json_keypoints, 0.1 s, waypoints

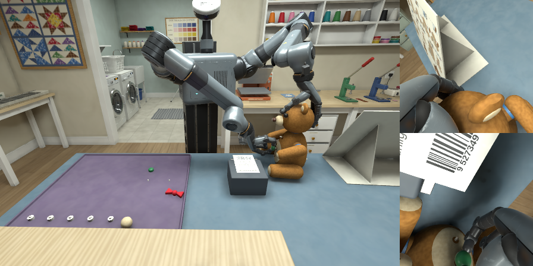R 464 165 83, 34 93 -16, -51 4 -86, 8, tips 18 29 108, 25 61 109, 6 45 63, -14 43 56. L 494 226 213, -11 -36 -92, -32 -87 38, 96, tips 17 15 121, 29 -105 123, 6 -107 124, -17 -96 121. Base. Camera 1067 -293 469, -88 22 -42, 24 97 -2
{"right": {"points": [422.8, 53.9, 101.6, 470.9, 164.5, 94.7, 456.9, 165.6, 70.9], "thumb": [18.4, 28.6, 107.7], "index": [25.2, 60.8, 109.1], "middle": [5.6, 44.7, 63.4], "ring": [-13.5, 42.7, 56.2]}, "left": {"points": [507.9, 270.2, 324.3, 475.5, 176.2, 235.5, 513.0, 276.7, 191.3], "thumb": [17.2, 15.3, 120.8], "index": [29.0, -104.7, 122.6], "middle": [5.6, -106.5, 123.7], "ring": [-17.0, -96.2, 121.4]}, "base": [0.0, 0.0, 0.000]}

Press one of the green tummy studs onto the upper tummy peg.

{"right": {"points": [424.2, 59.8, 98.4, 470.5, 170.5, 87.9, 460.3, 171.3, 70.7], "thumb": [18.4, 32.6, 105.7], "index": [25.2, 55.4, 106.7], "ring": [-13.4, 42.2, 56.2]}, "left": {"points": [507.6, 272.1, 311.6, 477.5, 181.4, 221.1, 511.7, 275.5, 180.1], "thumb": [18.0, -34.2, 121.3], "index": [25.9, -67.0, 124.9], "middle": [5.6, -80.8, 124.0], "ring": [-17.0, -88.9, 121.9]}, "base": [0.0, -0.1, 0.000]}
